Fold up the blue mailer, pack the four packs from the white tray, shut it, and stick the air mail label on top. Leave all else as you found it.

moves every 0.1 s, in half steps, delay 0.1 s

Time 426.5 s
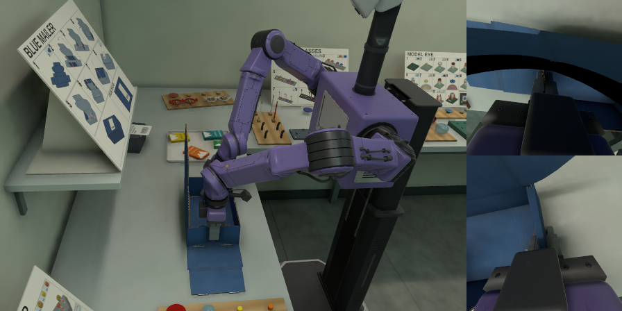C533 R492706507459591499489496599014e536588552 L502703452500600500490500600006e557600412

R496504499500500500500
hold
hold
hold
R498502499500500500500
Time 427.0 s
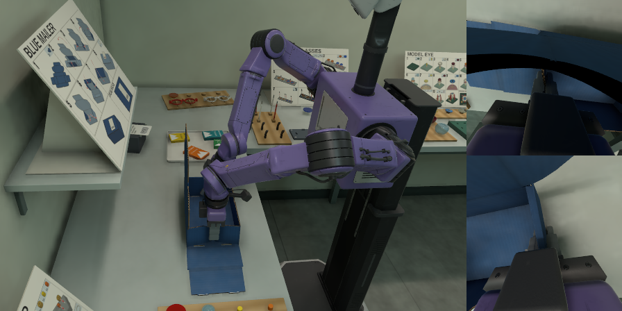C533 R492706506459591498489497599014e536588552 L502703452500600500490500600006e557599412

hold
hold
hold
R497502500502500501510
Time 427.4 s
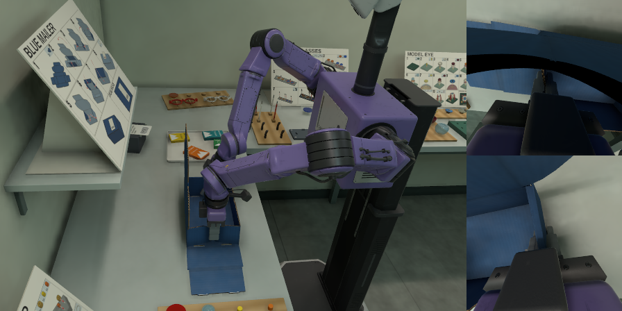C533 R492706506460592497489498599013e536588552 L502703452500600500490500600006e557599412

hold
hold
hold
hold
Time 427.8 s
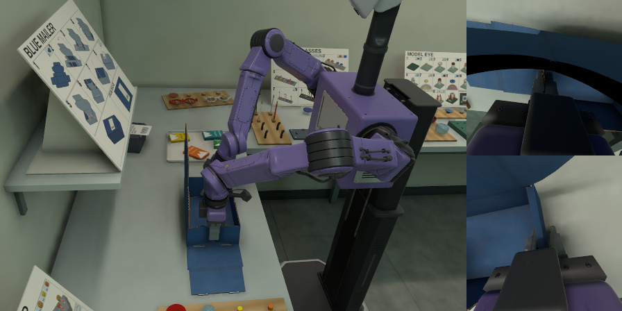C533 R492705506460591497489498599023e536588553 L502703452500600500490500600006e557599412

R498504499502502501492
hold
hold
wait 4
R496520502506500502500e496516489
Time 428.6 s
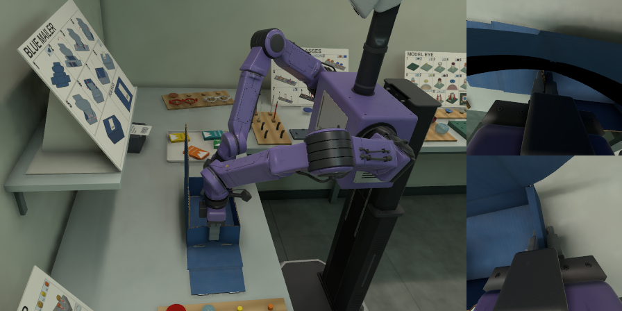C533 R492705506460591498489498599016e536588552 L502703452500600500490500600006e557599412

R496534502509502505500e492528481
R496540502e488532483
R497542500e487532485
R496542502e491528483
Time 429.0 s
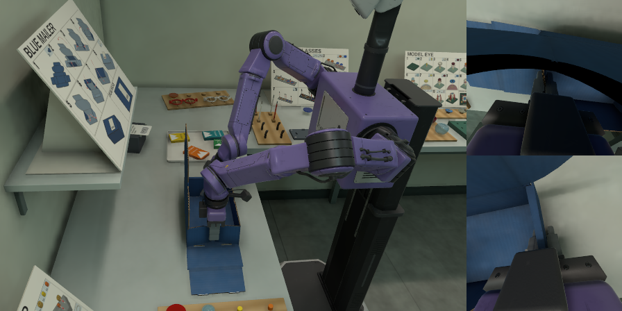C533 R492706507459591500489495599016e535590552 L502703452500600500490500600006e557600412

R496544502e495526474
Re499524469
R494504498500500500500 L494504498
hold
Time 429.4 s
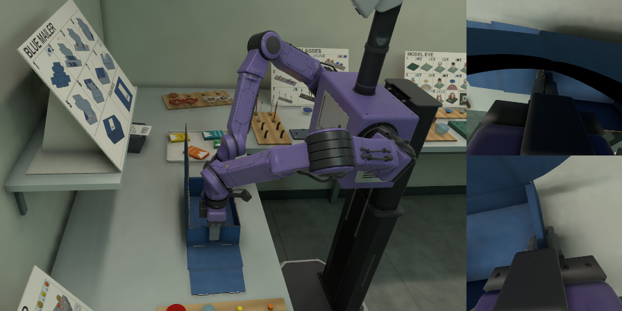C533 R492707507461592500489495599016e533591554 L502703452500600500490500600006e557600412

hold
hold
hold
R486502495495498509500
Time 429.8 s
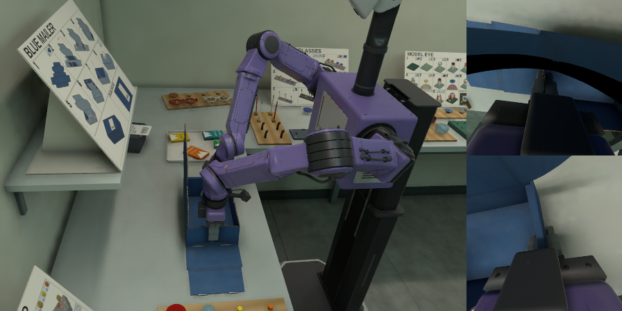C533 R492706506462593500489496599016e533591555 L502703452500600500490500600006e557600412

R480500493490496513492 L498504499500500500523
R480500493490496513484
R488502496
L499502502
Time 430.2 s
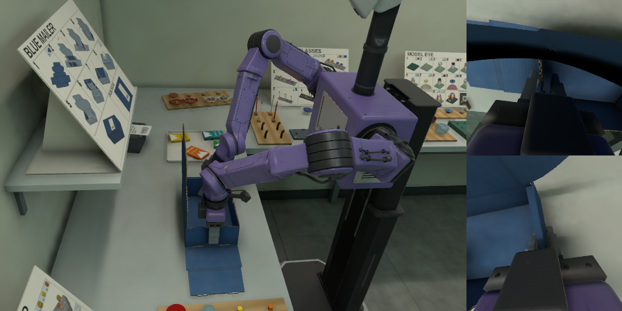C533 R490706505458591495487500599013e534589555 L502704452500600500490500600029e557600412

L498496499
L499472492500498500500
L501444483500496500500
R493508500 L500422477500494500500
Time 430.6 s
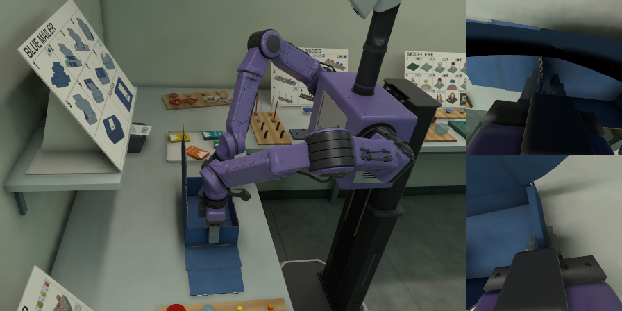C533 R490706505458591494487500599013e534589555 L502701451500600500490500599029e558599412

R493510500 L502420468e539470475
L503436440504496498500e554488453
L508456408508498499500e567508433
L512476383513500500500e576522424
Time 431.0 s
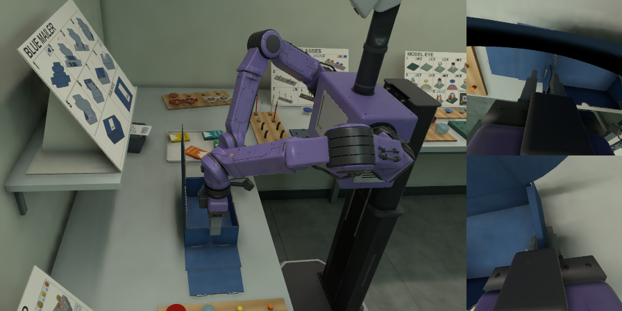C533 R489706505459591494487500599013e534590555 L503688444500600501487499599029e565593407

L516490374514500501494e576532427
R493508500492502507500 L516504374514500501500e570542435
R493508502486502505500 L515514375513500500489e563546445
R493508502479502504500 L513524381512500501500e551548456
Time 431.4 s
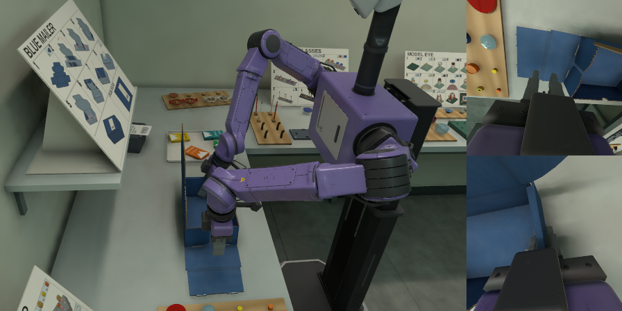C533 R489706505459591493487502599013e534590555 L506686422499599510487490599012e578598394

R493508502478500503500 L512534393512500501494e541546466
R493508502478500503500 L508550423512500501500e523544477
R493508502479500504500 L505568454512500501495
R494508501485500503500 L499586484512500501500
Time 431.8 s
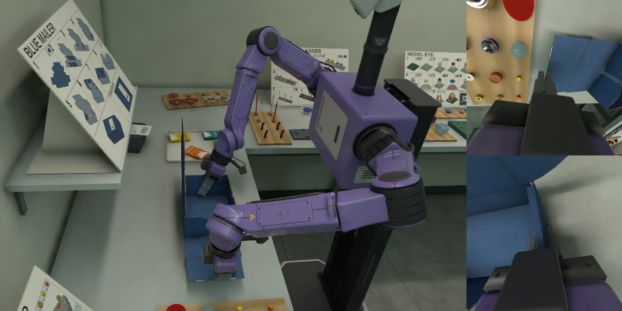C533 R489706506460590481487515598013e533589560 L508692405498598518487482597000e586607387

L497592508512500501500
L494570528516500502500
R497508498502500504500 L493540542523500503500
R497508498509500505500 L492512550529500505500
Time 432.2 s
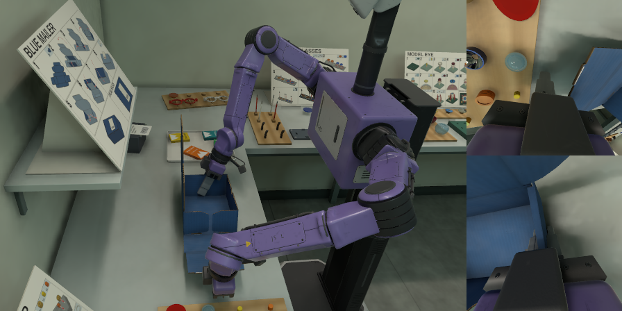C533 R489706506460589477487520597015e532589563 L507706406497596527488473596000e583613387

R497510498518500506500 L492500550532500504500
R495510496525500507500 L492494550532498504500
R496510495527500508500 L490490555529500505500
R496510495522500507500 L488486561525500504500
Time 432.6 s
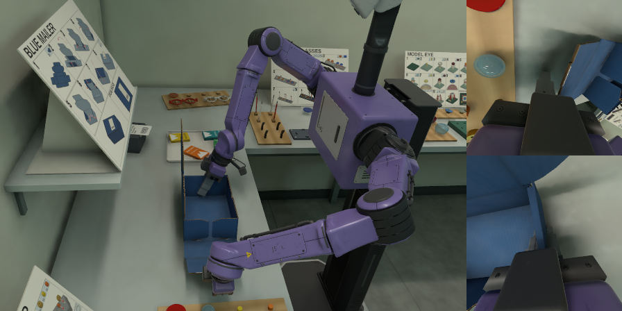C533 R489706506459590488487508599013e534588557 L507706414495589544488455589000e583617387

R495510496514500505500 L490482565520500503500
L491472564514500501500e500502500
R497510498 L491464558510500500500
L491458551
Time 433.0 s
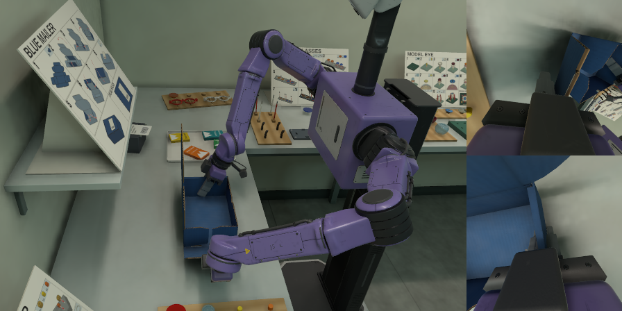C533 R489706506458590495487499599013e535589553 L505702425493584554489445583000e582618387

L492458547506500502514
L492468547509500502500
L492482547513500503540
L492488540512500501530
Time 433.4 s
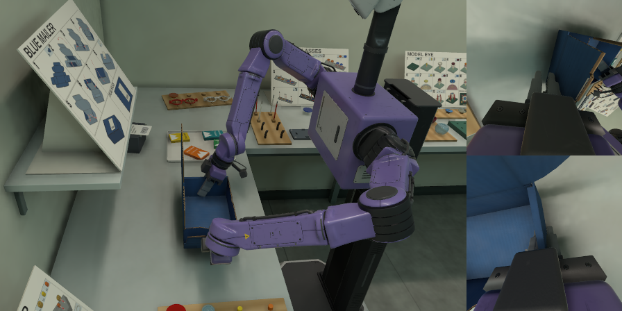C533 R489706506457590495487499599013e535589553 L504695433492581558489441580028e583616387

L493486532509500502529
L493484532507500500500
L494482538504500501511
L493484545500500500500
